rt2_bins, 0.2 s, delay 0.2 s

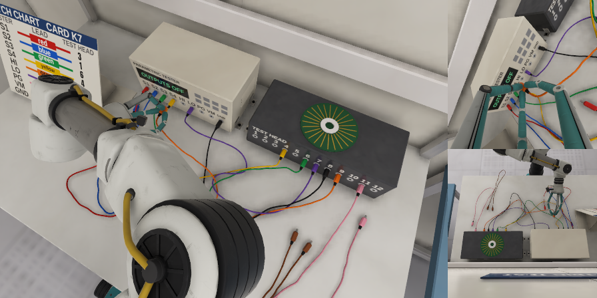R 661 57 157, 76 -4 -65, -65 4 -76, 7, tips 0 -5 198, 11 5 199, -11 6 199. Base. Camera 386 -288 724, 40 21 -89, 47 -88 0

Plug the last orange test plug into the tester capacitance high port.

0 131 128 103 128 128 128 255 128 128 128 128 128 128 128 128 128 128 128 128
